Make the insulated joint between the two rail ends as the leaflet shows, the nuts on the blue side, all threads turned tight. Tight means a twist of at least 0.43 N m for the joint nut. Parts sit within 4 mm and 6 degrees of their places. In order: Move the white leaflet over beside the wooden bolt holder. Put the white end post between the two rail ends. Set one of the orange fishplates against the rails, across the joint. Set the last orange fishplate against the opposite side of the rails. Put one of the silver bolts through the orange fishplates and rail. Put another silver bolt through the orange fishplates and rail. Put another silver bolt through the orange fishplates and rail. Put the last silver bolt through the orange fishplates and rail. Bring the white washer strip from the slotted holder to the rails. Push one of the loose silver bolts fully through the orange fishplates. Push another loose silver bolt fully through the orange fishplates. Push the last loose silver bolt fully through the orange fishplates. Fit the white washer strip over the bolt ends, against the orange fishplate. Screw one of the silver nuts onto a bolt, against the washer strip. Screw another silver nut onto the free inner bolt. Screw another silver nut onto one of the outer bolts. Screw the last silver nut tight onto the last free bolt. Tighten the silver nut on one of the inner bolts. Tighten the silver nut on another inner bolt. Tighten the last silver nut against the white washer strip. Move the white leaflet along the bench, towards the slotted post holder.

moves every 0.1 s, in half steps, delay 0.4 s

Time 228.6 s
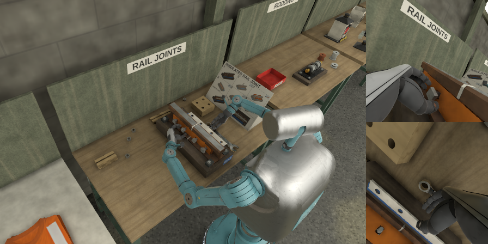C547 R573814537423505436504600503030t515524625i524569625m507569625e659772516 L522803513567533566562524425042t515482625i524424626m506425625e538792400

hold
Lt500495500i500506500m500505500
Lt500495500i500507500m500506500
Lt500495500i500506500m500506500
Li500507500m500505500
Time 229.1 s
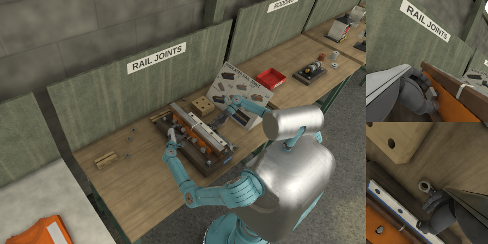C547 R573814537423505436504600503030t515524625i524569625m507569625e659772516 L522803513567533566562524425038t515480625i524427626m506426625e538792400

Lt500495500i500507500m500506500
Lt500500499i499502500m500506500
Lt500498499i499503499m500501499
Lt501489498i499506498m500503498
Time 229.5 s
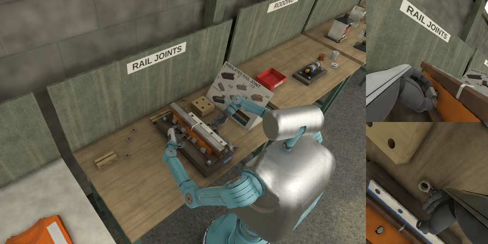C547 R573814537423505436504600503030t515524625i524569625m507569625e659772516 L522803513567533566562524425025t515474625i524435626m506433626e538792400

Lt501480495i499510497m500505497
Lt502476493i498512496m500509496
hold
Li498513496m499510496
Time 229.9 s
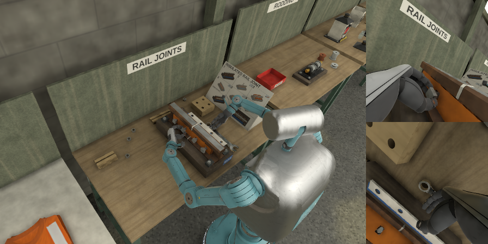C547 R573814537423505436504600503030t515524625i524569625m507569625e659772516 L522803513567533566562524425023t515475624i524437626m506437626e538792400

Li498513496
hold
hold
L500500500497500497500
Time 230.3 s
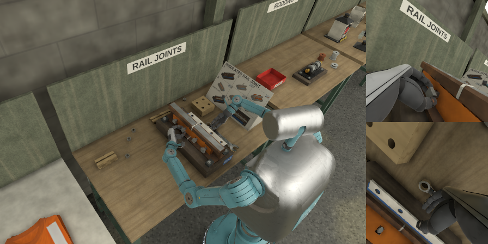C547 R573814537423505436504600503030t515524625i524569625m507569625e659772516 L522803513567533566562524425020t515472624i525437626m506437625e538792400

L500500500490500490500
L498500501483500486500
L498500501480500482500
L497500500480500482500
L497500500484500487500
L500500503489500493500
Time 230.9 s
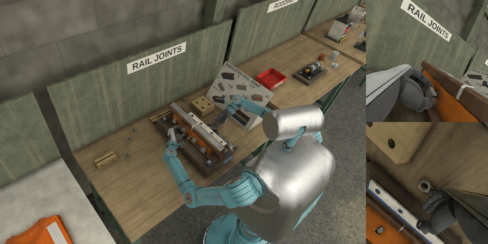C547 R573814537423505436504600503030t515524625i524569625m507569625e659772516 L522803513568533565563520425020t515473624i524438626m506437625e537791399

L504498505495502497500
L508500506
L511500507
L509500505
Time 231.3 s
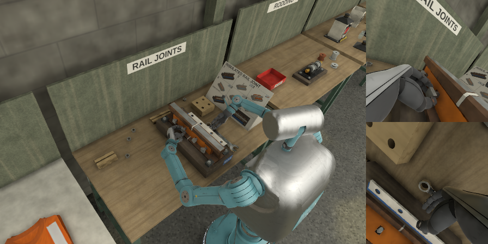C547 R573814537423505436504600503030t515524625i524569625m507569625e659772516 L522803513572534561564502423020t515473624i524438626m506437625e533788399

L505500503
hold
hold
L504500502
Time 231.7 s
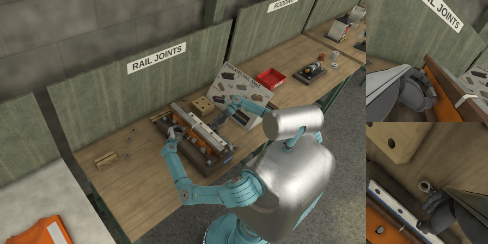C547 R573814537423505436504600503030t515524625i524569625m507569625e659772516 L523803514573534560563500423020t515473624i524438626m506437625e532788400

hold
L503498500
L501496502503500500500
L498498501504500502500
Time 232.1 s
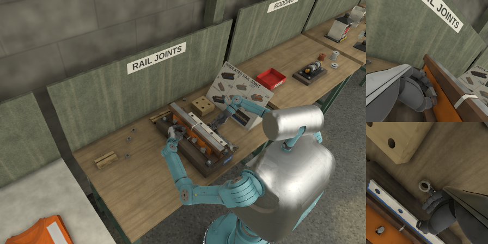C547 R573814537423505436504600503030t515524625i524569625m507569625e659772516 L523803514573534560563500423020t515472624i524437626m506437625e532788400

L498500501505500503500
hold
L500502500
L500504500
L500504500497500500500
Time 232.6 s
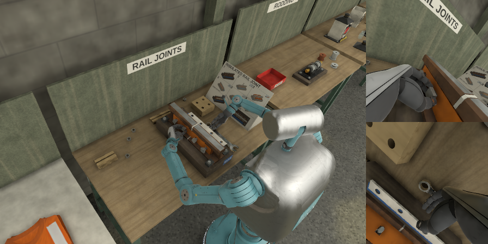C547 R573814537423505436504600503030t515524625i524569625m507569625e659772516 L524803514573534560563502423020t515472624i524438626m506437625e533788401

L502504499495500497500
L503504497495500497500
L503502497495500497500
L503500497495500497500
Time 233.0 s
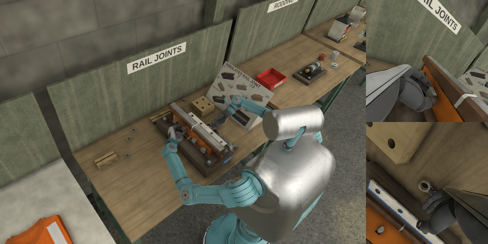C547 R573814537423505436504600503030t515524625i524569625m507569625e659772516 L523803514572534560563503423020t515473624i524437626m506437625e533788401

hold
L503498497499500498500
hold
L503496500501502502500
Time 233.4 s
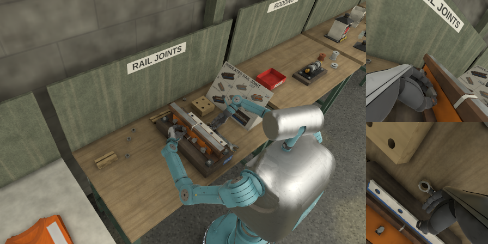C547 R573814537423505436504600503030t515524625i524569625m507569625e659772516 L524803514573534559564498423020t516472624i524437626m506437625e532788400

L501496502505502503500
L500496503
L501498502501500502500
hold
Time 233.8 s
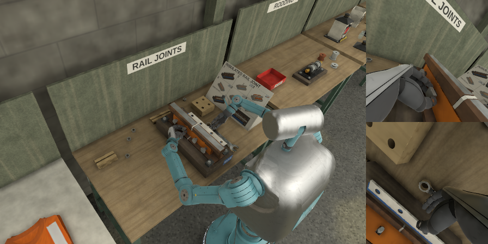C547 R573814537423505436504600503030t515524625i524569625m507569625e659772516 L524803514573534559564497423020t515472624i524437626m506437625e532787400

hold
hold
L501500502
L501502502
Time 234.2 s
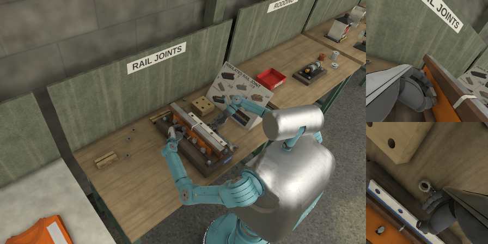C547 R573814537423505436504600503030t515524625i524569625m507569625e659772516 L524803514573534560564499423020t515472624i524437626m506437625e532788400

hold
hold
Lt501489497i499507498m500505498
Lt501500500i500501500m500501500
Lt500501500i500499500m500499500
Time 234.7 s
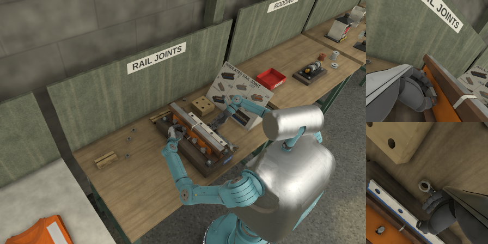C547 R573814537423505436504600503030t515524625i524569625m507569625e659772516 L524803514573534560564500423020t515473624i524438626m506437625e532788400

Lt500501500i500498500m500498500
Lt500501500i500497500m500497500
Lt500502500i500496500m500497500
Lt500505500i500489500m500494500
Li500489500
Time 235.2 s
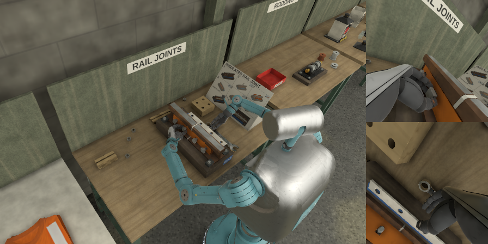C547 R573814537423505436504600503030t515524625i524569625m507569625e659772516 L524803514573534560564500423023t515475625i524437626m506436625e532788400

Lt500501500i499489499
hold
hold
Li500499500
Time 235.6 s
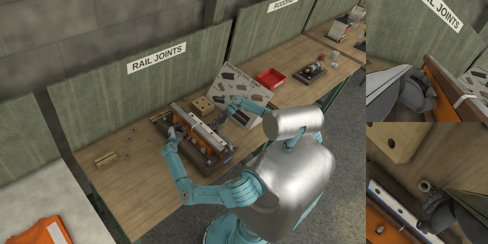C547 R573814537423505436504600503030t515524625i524569625m507569625e659772516 L524803514573534560564500423029t515477625i524434626m506432625e532788400

Li501503501
Li501505501
hold
L496500495t500506500i500497500m500493500
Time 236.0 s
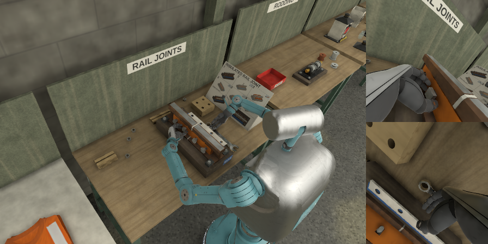C547 R573814537423505436504600503030t515524625i524569625m507569625e659772516 L524803514573534560564500423037t515478625i523423625m506429625e533788400

L487500487t500512500i500488500m500487500e490498490
L479500484t500517500i500483500m500483500e487496487
L476500486m500487500
L478500495500498500500
L480502504
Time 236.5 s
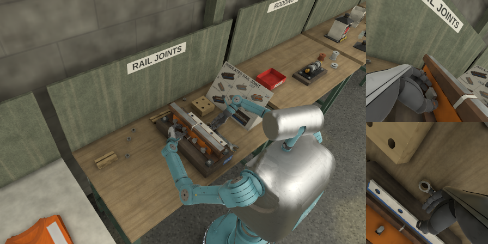C547 R573814537423505436504600503030t515524625i524569625m507569625e659772516 L524803514573534560564499423037t515479625i524427626m506428625e532788400

L482502512500498500500
L483504517500496500500
L483502517
L481502515501496502500
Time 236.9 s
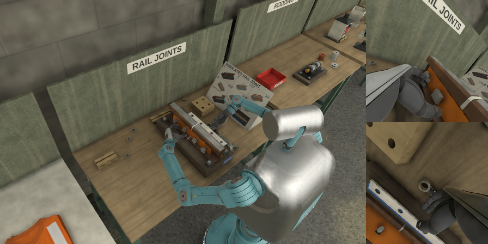C547 R573814537423505436504600503030t515524625i524569625m507569625e659772516 L519803512572534560564499423069t515495625i524411626m506411625e530787399

L481502515
L484502516500496500500
L493502514
L503500513
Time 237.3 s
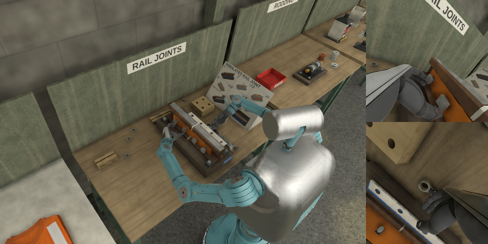C547 R573814537423505436504600503030t515524625i524569625m507569625e659772516 L515804515571534561565500424071t515496625i524410626m506410625e530785403

L510500512
L512500511
L512500508
L513500510
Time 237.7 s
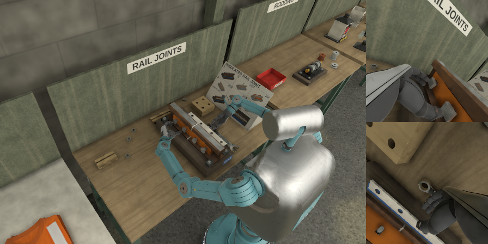C547 R573814537423505436504600503030t515524625i524569625m507569625e659772516 L512804518570534563567500426071t515496625i524410626m506410625e531783407

L513502510
L511500507
L507500505
hold
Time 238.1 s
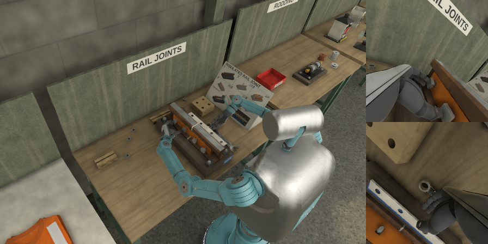C547 R573814537423505436504600503030t515524625i524569625m507569625e659772516 L514804520569534564568500426071t515496625i524409626m506410625e531783409

Lt502501500
hold
hold
L486502483t501496500i500504500m500506500
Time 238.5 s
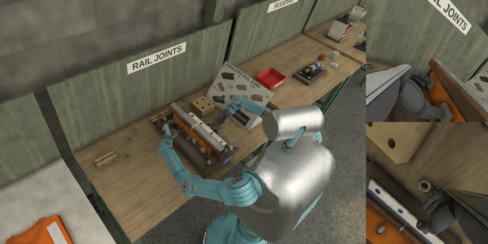C547 R573814537423505436504600503030t515524625i524569625m507569625e659772516 L515804521570534563567500426071t514496625i524410626m506410625e532783410

L472502463501500502500t501490500i500510500m500511500
L490500441507500505500t500489500i500511500m500512500
L525498430510502510500t500489500i500511500m500505500
L550498425513502513500t500497500i500505500m500505500e517548401
L560498428516504513500t500497500i500504500e523540406
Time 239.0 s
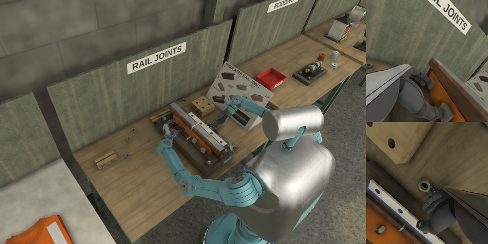C547 R573814537423505436504600503030t515524625i524569625m507569625e659772516 L514804520570534563567500426070t515496625i524410626m506411625e531783409

L564500430516504513500t500502500i500501500m501500500
L562498431515504511500t500495499i500504499m500502499
L556498439513504510500t500499500i500501500m500501500
L543498452511504507500t500495499i500503499m500503499
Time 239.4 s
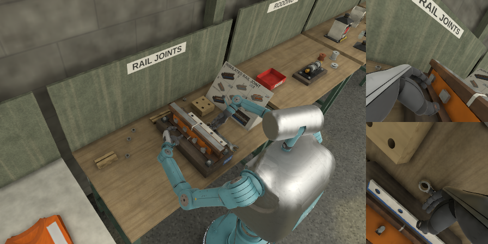C547 R573814537423505436504600503030t515524625i524569625m507569625e659772516 L517804506568535565566509426047t515484625i524423626m506421625e532790393

L524500473507502505500t500499500i500499500m500501500
L508500491
Lt500501500
hold
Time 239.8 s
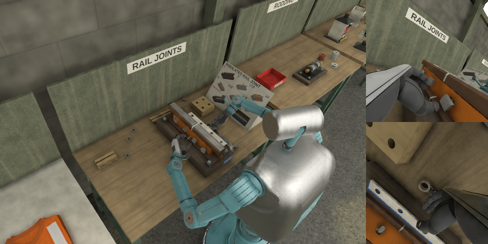C547 R573814537423505436504600503030t515524625i524569625m507569625e659772516 L530803492566534567563523426042t515482624i524426625m506424625e539797375

L501500502
L510500510500502500500
L520500518
L520500518
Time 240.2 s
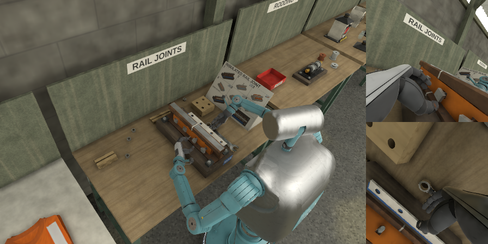C547 R573814537423505436504600503030t515524625i524569625m507569625e659772516 L533803488566533567562526426041t515481624i524425625m506425625e542798371

L517500514
L516500513
L515500511
hold
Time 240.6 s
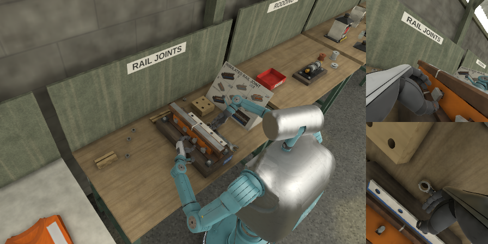C547 R573814537423505436504600503030t515524625i524569625m507569625e659772516 L536803491567533567561526425041t515482624i524425625m506425625e542798373

hold
hold
L500500500t500496500i500504500m500504500
hold
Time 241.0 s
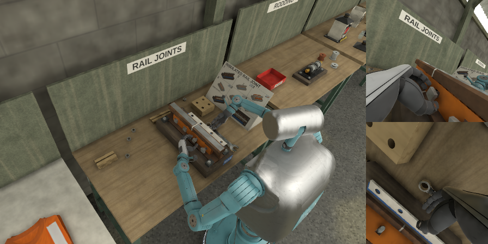C547 R573814537423505436504600503030t515524625i524569625m507569625e659772516 L539803493567533567561526425042t515482624i524425625m506425625e543799375

Lt500496500i500504500m500504500
Lt500496500i500504500m500504500
Li500504500m500504500
Lt500497500i500504500m500504500
Lt500497500i500504500m500504500
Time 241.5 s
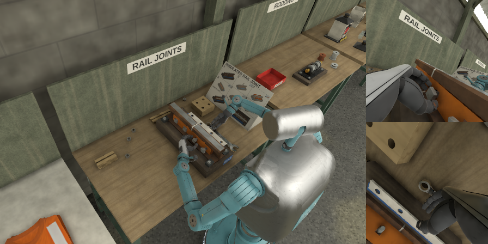C547 R573814537423505436504600503030t515524625i524569625m507569625e659772516 L539803493567533567561526425035t515479624i524428625m506428625e543799375

Lt500497500i500504500m500504500
Lt500497500i500504500m500504500
Lt500499500i500505500m500504500
Lt500496499i499501499m500501499
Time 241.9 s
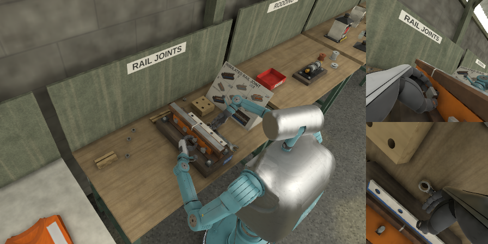C547 R573814537423505436504600503030t515524625i524569625m507569625e659772516 L539803493567533567561526425027t515475624i524433625m506433625e543799375

L500500500t501488497i499504498m500504498
Lt501480494i498507497m500507496
Lt501480494i499509498m500508497
Li499510498m499509497
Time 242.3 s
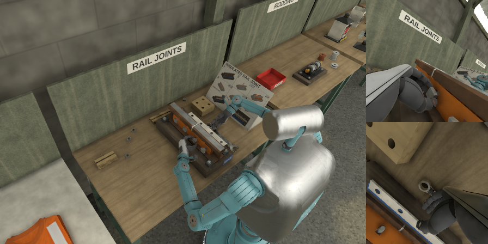C547 R573814537423505436504600503030t515524625i524569625m507569625e659772516 L539803493567533567561526426023t515475624i524436626m506436625e543799375

hold
hold
hold
L500500500499500498500
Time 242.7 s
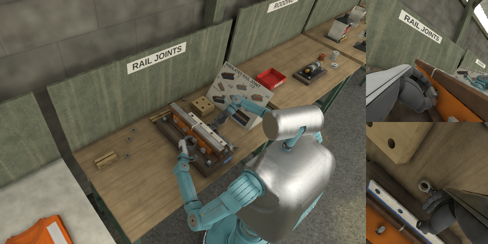C547 R573814537423505436504600503030t515524625i524569625m507569625e659772516 L539803493567533567561526425021t515472624i524436625m507436625e543799375

L500500500493500495500
L498500501487500490500
L498500501483500486500
L498500501480500482500
L498500501482500484500
L498500501484500487500
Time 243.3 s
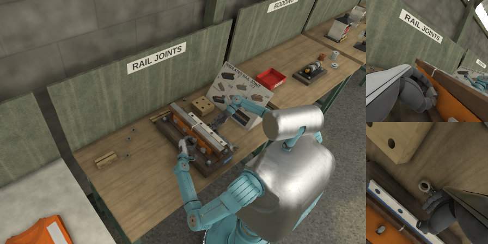C547 R573814537423505436504600503030t515524625i524569625m507569625e659772516 L539803493567533566562524425021t515472624i524436625m506436625e542798375

L501500502490500490500
L503500503
L507498505
L508498506
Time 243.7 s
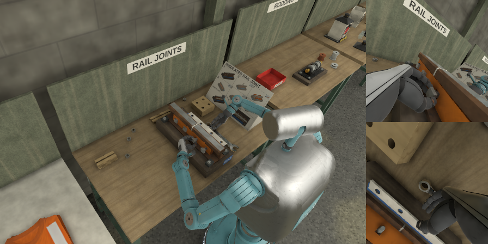C547 R573814537423505436504600503030t515524625i524569625m507569625e659772516 L538803493571534562564507423021t515472624i524436625m506436625e538796375

L508500506
L508500506
hold
hold
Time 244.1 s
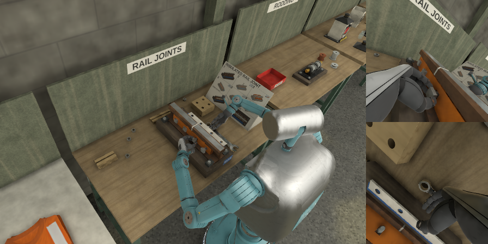C547 R573814537423505436504600503030t515524625i524569625m507569625e659772516 L539803494572534560564500423021t515472624i524436625m506436625e537796376

L503500500
hold
Lt502486496i499507497m500507497
Lt501495499i500503499m500502499
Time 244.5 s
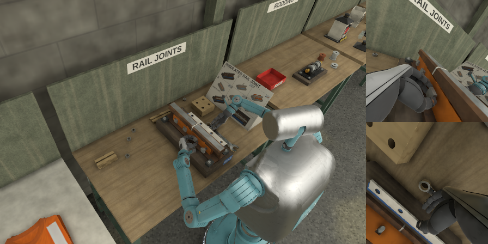C547 R573814537423505436504600503030t515524625i524569625m507569625e659772516 L540803495572534560564501423021t515472624i524436625m506436625e538796377

Lt500501500i500499500m500499500
Lt500501500i500499500m500499500
Lt500502500i500498500m500498500
Lt500502500i500497500m500498500
Lt500504500i500493500m500494500
Li500492500
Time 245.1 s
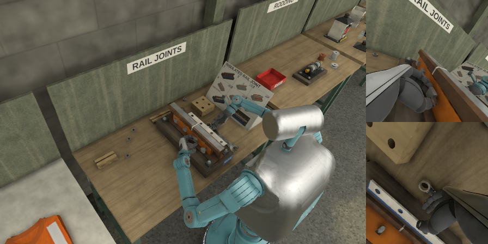C547 R573814537423505436504600503030t515524625i524569625m507569625e659772516 L540803495572534560564501423022t515473624i524436625m506436625e538796377

Lt500502500i500492500
Li500494501
hold
hold
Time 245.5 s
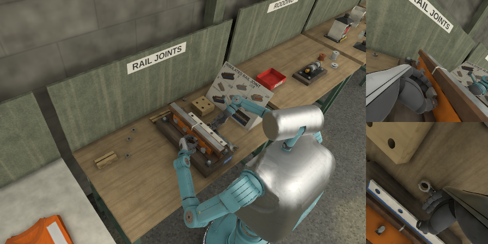C547 R573814537423505436504600503030t515524625i524569625m507569625e659772516 L540803495572534560564501423030t515477624i524432625m506431625e538796377

L484500487t500504500i501494500m500496500
L472500472497502500500i501493500
L479500455493500495500i500498500
L501500445487500490500i500502500
L525502438483500486500
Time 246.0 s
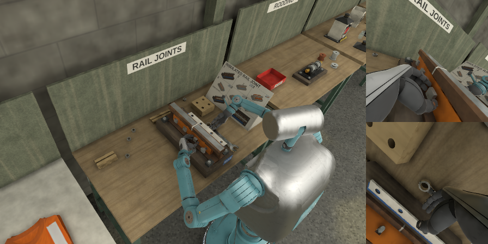C547 R573814537423505436504600503030t515524625i524569625m507569625e659772516 L540803495572534560564501423035t515478624i523427625m506429625e538796377

L540500439480500482500i500502500
L544500443480500482500
L537500454483502486500i500501500
L522502474
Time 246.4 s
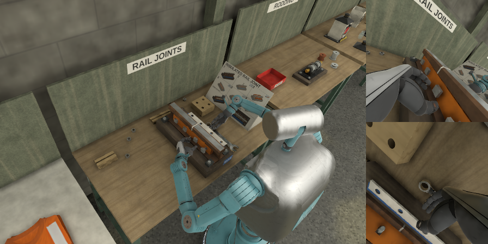C547 R573814537423505436504600503030t515524625i524569625m507569625e659772516 L537803486574534558564494423043t515481624i524422625m506425625e536794369

L508500491496500498500
L500500500
hold
hold
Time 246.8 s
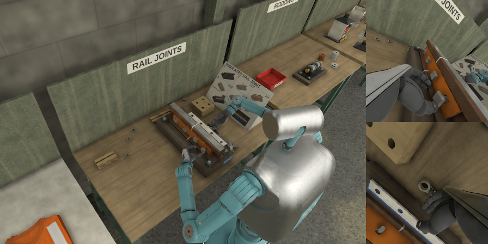C547 R573814537423505436504600503030t515524625i524569625m507569625e659772516 L545803474577533554562477425042t515482624i524424625m506425625e537793359

hold
L510500510
L521500516
L524500519
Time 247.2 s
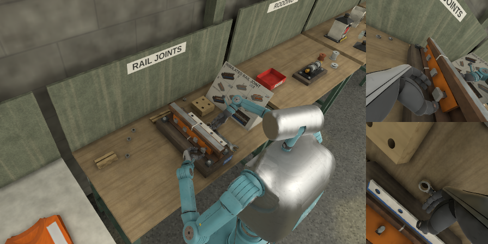C547 R573814537423505436504600503030t515524625i524569625m507569625e659772516 L546803473578534553562475426042t515482624i524425625m506425625e537793358

L518498516
L510500510
hold
hold
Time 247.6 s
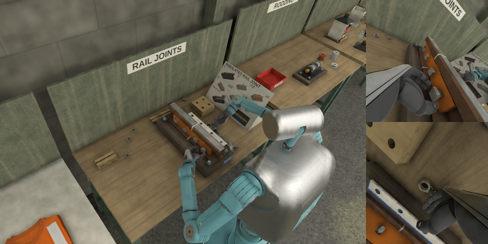C547 R573814537423505436504600503030t515524625i524569625m507569625e659772516 L549803475578533553562475426042t515482624i524425625m506425625e538794359

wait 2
Lt500498500i500503500m500502500
Lt500496500i500505500m500505500
Li500505500
Lt500496500i500505500m500505500
Li500505500m500505500
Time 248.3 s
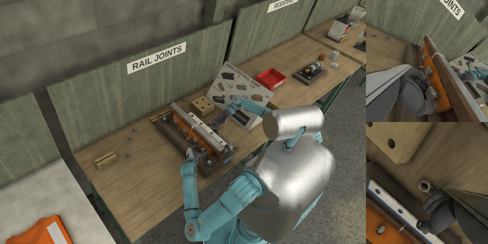C547 R573814537423505436504600503030t515524625i524569625m507569625e659772516 L551803477578533553562475426042t515482624i524425625m506425625e539795362

Lt500497500i500505500m500505500
Lt500497500i500505500m501505500
Lt500497500i500505500m501505500
Lt500497500i500505500m500505500
